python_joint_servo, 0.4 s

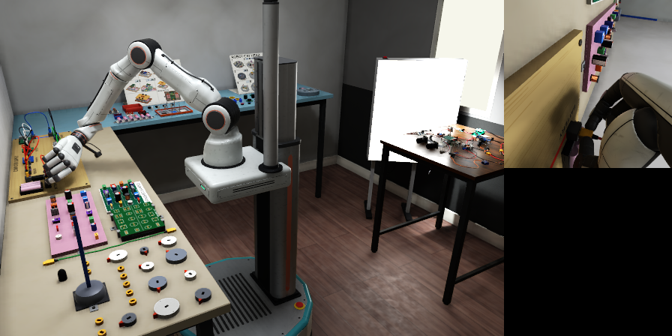R joints 43 47 94 -78 -83 -4, 688 -248 893, 87 4 -50, -4 100 2, 2, tips 25 50 153, 26 81 156, 9 64 89, -14 61 79, -31 59 72. Torso joints 529. Base. Camera 612 1348 1516, -41 -82 -39, -89 45 -2
arm.servo_j([0.749, 0.812, 1.640, -1.368, -1.457, -0.066])
arm.gripper.move(0.002)
arm.move_thumb(0.025, 0.050, 0.153)
arm.move_index(0.026, 0.081, 0.156)
arm.move_middle(0.009, 0.064, 0.089)
arm.move_ring(-0.014, 0.061, 0.079)
arm.move_little(-0.031, 0.059, 0.072)
torso.move(0.529)
base.move(0.000, 0.000, 0.000)

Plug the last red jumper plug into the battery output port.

arm.servo_j([0.749, 0.814, 1.641, -1.366, -1.457, -0.071])
arm.gripper.move(0.005)
arm.move_thumb(0.025, 0.048, 0.153)
arm.move_index(0.026, 0.083, 0.155)
arm.move_ring(-0.015, 0.061, 0.079)
